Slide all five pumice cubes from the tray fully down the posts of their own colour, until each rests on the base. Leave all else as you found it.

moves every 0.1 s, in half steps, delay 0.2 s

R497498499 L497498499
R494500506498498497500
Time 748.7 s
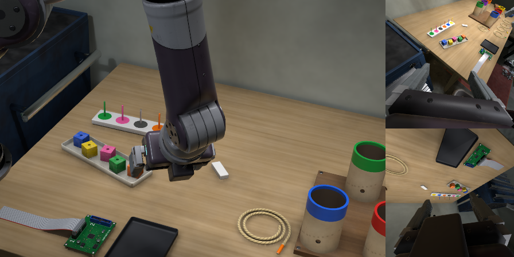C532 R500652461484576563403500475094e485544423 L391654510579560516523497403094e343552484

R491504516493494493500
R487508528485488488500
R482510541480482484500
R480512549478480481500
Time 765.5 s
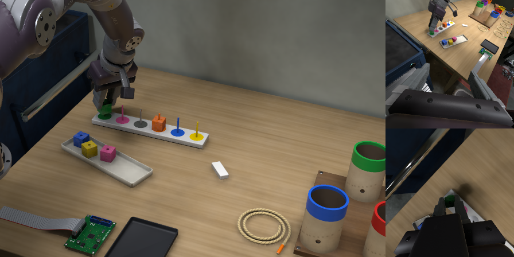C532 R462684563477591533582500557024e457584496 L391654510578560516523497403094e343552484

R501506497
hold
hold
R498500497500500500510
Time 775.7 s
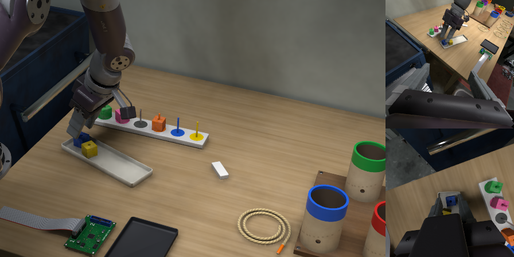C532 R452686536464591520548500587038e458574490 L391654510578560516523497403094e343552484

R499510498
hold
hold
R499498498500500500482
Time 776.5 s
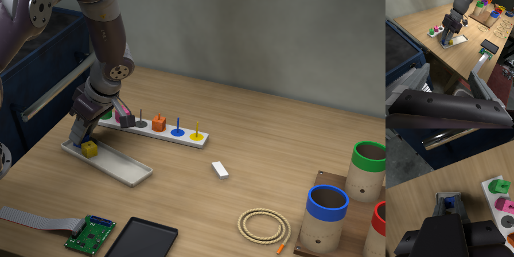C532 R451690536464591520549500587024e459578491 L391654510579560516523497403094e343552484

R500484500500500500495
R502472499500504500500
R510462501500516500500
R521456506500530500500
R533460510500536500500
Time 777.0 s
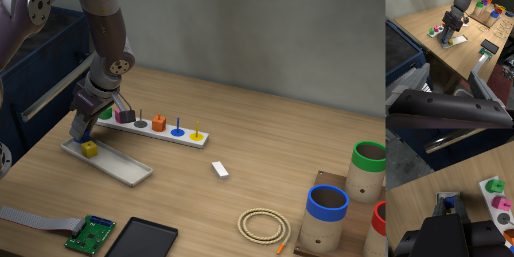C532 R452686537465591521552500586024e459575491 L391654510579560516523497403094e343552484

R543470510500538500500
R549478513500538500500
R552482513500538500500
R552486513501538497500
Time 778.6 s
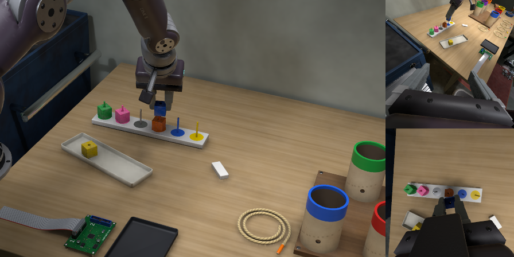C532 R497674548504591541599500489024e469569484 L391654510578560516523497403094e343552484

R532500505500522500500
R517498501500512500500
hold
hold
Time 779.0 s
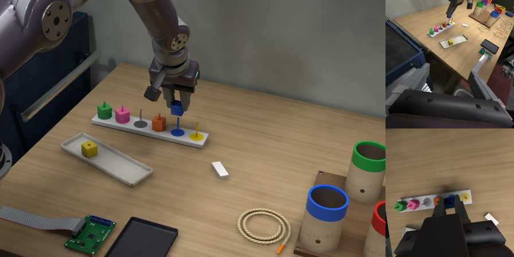C532 R506675550512591539595500470024e471573485 L391654510578560516523497403094e343552484

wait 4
R497498499
hold
hold
hold
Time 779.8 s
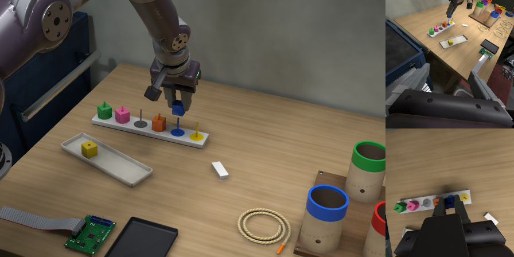C532 R506675550513591539595500469024e471573485 L391654510578560516523497403094e343552484

R497504495
R496510493
R497512495
R499512498
R499514498
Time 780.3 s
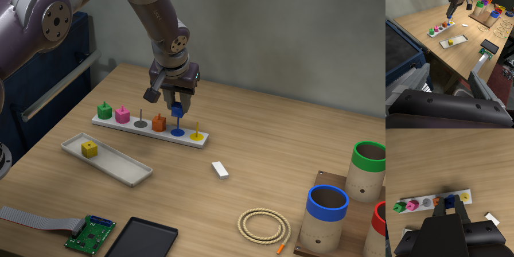C532 R505676550512591539595500469024e471574485 L391654510578560516523497403094e343552484

R499518498
R499524498
R499526498
R499524498
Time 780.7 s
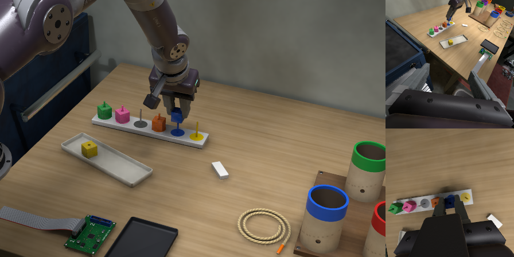C532 R505680550512591539595500469024e472577486 L391654510578560516523497403094e343552484

R498522497
R499516498
R498512497
R498506497
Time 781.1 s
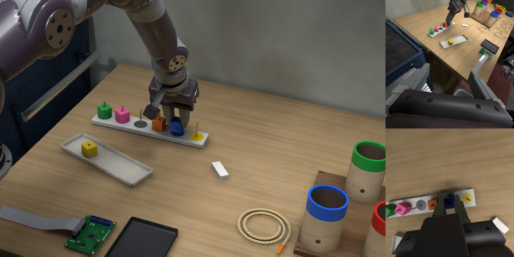C532 R505686550512591539595500469024e472582487 L391654510578560516523497403094e343552484

hold
hold
R499500498499502498510
R499500498499502498507
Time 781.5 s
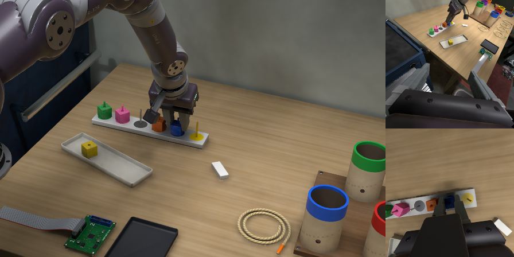C532 R505688549513591540595500469024e473583488 L391654510578560516523497403094e343552484

R499500498500500500500
R499496498
R498490494
R496480491
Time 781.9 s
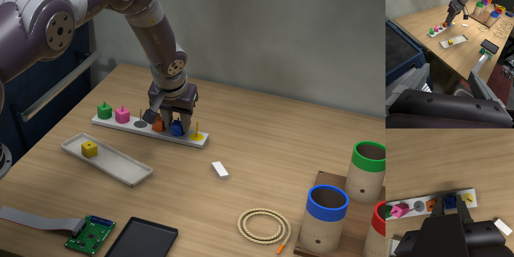C532 R505688550513591539595500469031e472583488 L391654510578560516523497403094e343552484

R488468486500494500500
R478458478500484500500
R465460473500474500506
R448472472500468500500
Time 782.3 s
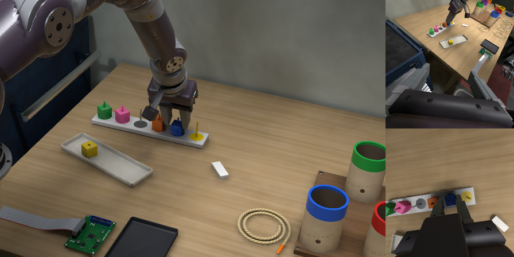C532 R504684548512591540596500470031e472579487 L391654510578560516523497403094e343552484

R438486472498464501500
R434496472498462501500
R431500472501462502500
R431500472501462502500
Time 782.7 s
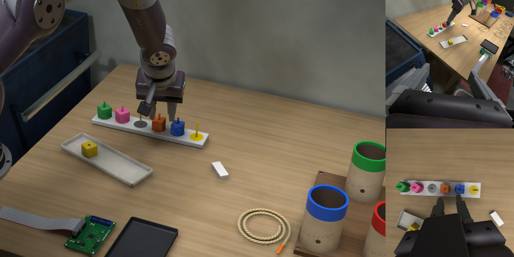C532 R495678543504591541600499492031e469570483 L391654510579560516523497403094e343552484

R431500472498464501500e486486500 Le499500498
R432502473498464501500e485490503
R434504472501462502500e484494501
R432506470501462502500
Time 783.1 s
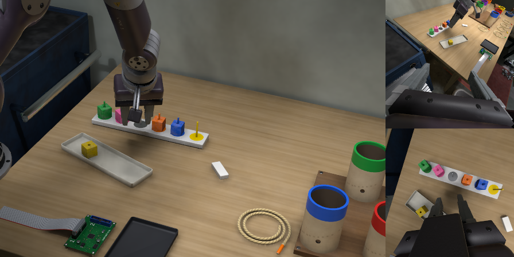C532 R480678537492591541598500520037e465567481 L391654510579560516523497403094e343552484

R436506473500464500500
R435510471498464501500
R445510474499468503500
R461508480501478502500
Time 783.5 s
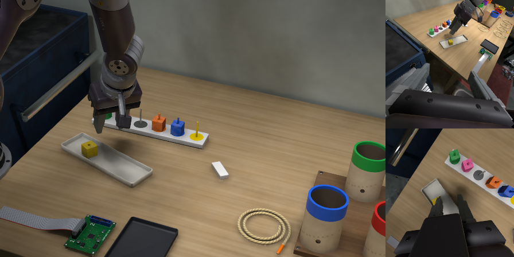C532 R466680532481591537589499546037e462566481 L391654510578560516522497403094e343552484

R477506487500486500500
hold
R498498497
hold
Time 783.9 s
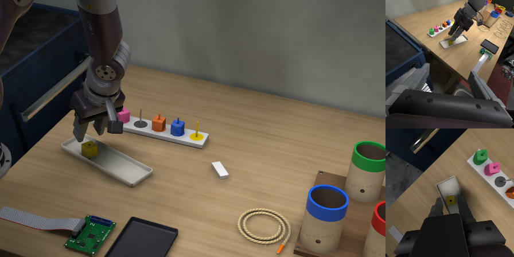C532 R457682528475591533579500561037e459567481 L391654510579560516523497403094e343552484

hold
R500512500
R500526500
R500530500
R500526500
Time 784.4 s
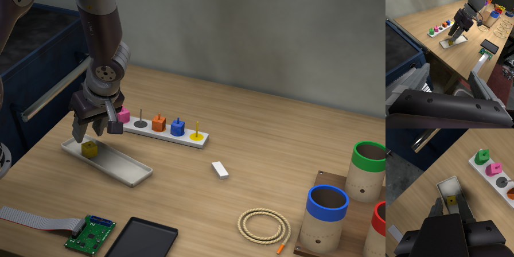C532 R457683528474591533579500561037e459568482 L391654510579560516523497403094e343552484

R499518498
R501510497
hold
hold
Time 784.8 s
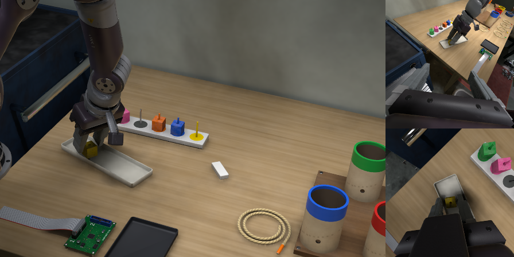C532 R457689528474591533579500561037e460573483 L391654510578560516523497403094e343552484

hold
R498498497500500500483
hold
R499498498
hold
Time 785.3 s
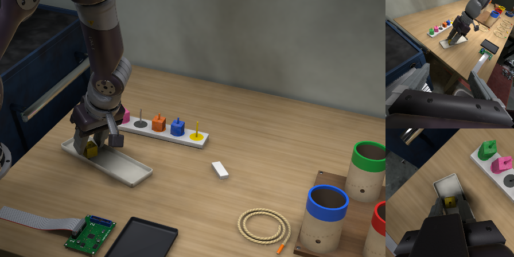C532 R457690528474591533579500561025e460574483 L391654510578560516523497403094e343552484

R499492498
R499482498500500500495
R508466502500508500500
R523450506500520500500
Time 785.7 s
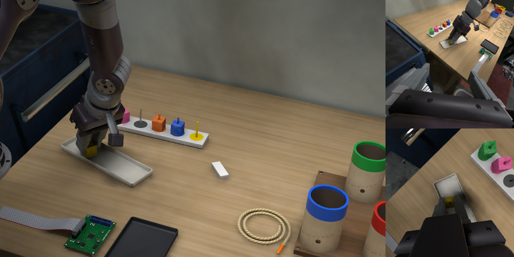C532 R457689528474591533579500561024e460573483 L391654510578560516523497403094e343552484

R542448513500530500500
R561462520500534500500
R574474525500536500500
R577482526500536500500
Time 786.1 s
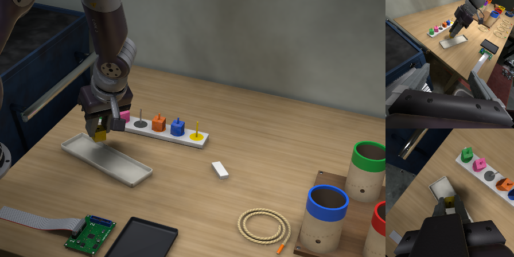C532 R464679530480591537588500547024e460566480 L391654510579560516523497403094e343552484

R579484525502536499500
R579484525501536497500
R578484523501536497500
R579486525501536497500
